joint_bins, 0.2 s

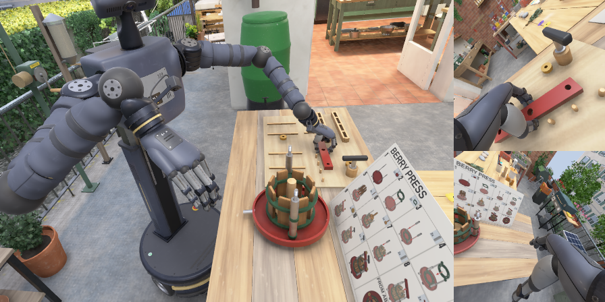R joints 74 57 -44 111 -115 97 -139, 538 -289 387, 0 0 -100, 100 0 0, 96, tips 15 -12 123, 21 106 124, 4 106 125, -13 107 122, -28 104 102. L joints 70 57 -102 81 38 -48 85, 595 426 23, 0 0 -100, -86 -51 0, 28, tips 15 -25 124, 24 -68 125, 7 -68 125, -10 -40 61, -21 -40 55. Torso joints 739. Base. Camera 842 -534 745, -51 62 -59, 81 58 -10

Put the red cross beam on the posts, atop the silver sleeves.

128 128 128 128 128 128 128 255 128 128 128 128 128 128 128 128 128 128 128 128 128 128 128 128 128 128 128 128 128 128 35 128 128 128 128 128 128 128 128 128 128 128 126 128 128 127 128 128 128 128
